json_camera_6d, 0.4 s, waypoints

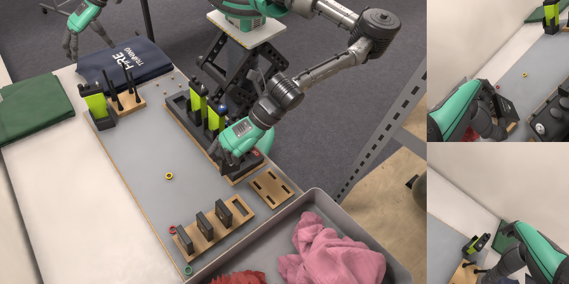R -353 -266 846, 0 62 79, -82 45 -35, 96, tips 15 -12 123, 21 106 124, 4 106 125, -13 107 122, -28 104 102. L 46 37 731, 0 62 79, 92 -31 24, 31, tips 15 -16 110, 18 -78 109, 7 -45 62, -10 -42 56, -22 -41 51. Base. Camera 786, 0 -62 -79
{"right": {"position": [-0.353, -0.266, 0.846], "rotation": [0.570, 0.645, -0.508, -0.821, 0.451, -0.349], "gripper": 0.096, "thumb": [0.015, -0.012, 0.123], "index": [0.021, 0.106, 0.124], "middle": [0.004, 0.106, 0.125], "ring": [-0.013, 0.107, 0.122], "little": [-0.028, 0.104, 0.102]}, "left": {"position": [0.046, 0.037, 0.731], "rotation": [-0.389, -0.725, 0.568, 0.921, -0.307, 0.238], "gripper": 0.031, "thumb": [0.015, -0.016, 0.110], "index": [0.018, -0.078, 0.109], "middle": [0.007, -0.045, 0.062], "ring": [-0.010, -0.042, 0.056], "little": [-0.022, -0.041, 0.051]}, "base": [0.000, 0.000, 0.000]}

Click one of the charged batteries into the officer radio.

{"right": {"position": [-0.354, -0.266, 0.846], "rotation": [0.571, 0.645, -0.508, -0.821, 0.451, -0.350], "gripper": 0.096, "thumb": [0.015, -0.012, 0.123], "index": [0.021, 0.106, 0.124], "middle": [0.004, 0.106, 0.125], "ring": [-0.013, 0.107, 0.122], "little": [-0.028, 0.104, 0.102]}, "left": {"position": [0.035, -0.017, 0.736], "rotation": [0.307, -0.754, 0.581, 0.952, 0.242, -0.189], "gripper": 0.016, "thumb": [0.019, -0.045, 0.101], "index": [0.021, -0.051, 0.098], "middle": [0.007, -0.045, 0.062], "ring": [-0.010, -0.042, 0.056], "little": [-0.021, -0.041, 0.052]}, "base": [0.000, 0.000, 0.000]}
